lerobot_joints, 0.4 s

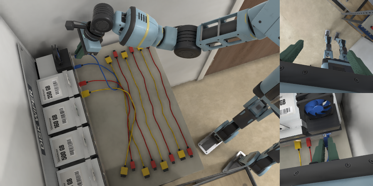R joints 31 31 40 77 19 -83 -21, 443 -698 128, 52 -22 -82, -39 -92 1, 10. L joints 111 50 -74 129 114 -104 83, 292 199 385, 0 0 -100, 0 -100 0, 110. Torso joints 519. Camera 599 -167 1030, -23 -27 -93, -75 66 0
{"right_j1.pos": 30.8, "right_j2.pos": 31.0, "right_j3.pos": 40.0, "right_j4.pos": 76.7, "right_j5.pos": 19.1, "right_j6.pos": -82.6, "right_j7.pos": -21.4, "right_grip.pos": 9, "left_j1.pos": 110.8, "left_j2.pos": 50.2, "left_j3.pos": -74.4, "left_j4.pos": 128.7, "left_j5.pos": 114.1, "left_j6.pos": -104.1, "left_j7.pos": 82.9, "left_grip.pos": 100, "t1.pos": 519.4}

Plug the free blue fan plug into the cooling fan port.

{"right_j1.pos": 32.9, "right_j2.pos": 31.9, "right_j3.pos": 38.8, "right_j4.pos": 72.6, "right_j5.pos": 18.7, "right_j6.pos": -80.5, "right_j7.pos": -21.9, "right_grip.pos": 0, "left_j1.pos": 110.8, "left_j2.pos": 50.1, "left_j3.pos": -74.4, "left_j4.pos": 128.6, "left_j5.pos": 114.1, "left_j6.pos": -104.1, "left_j7.pos": 82.8, "left_grip.pos": 100, "t1.pos": 519.4}
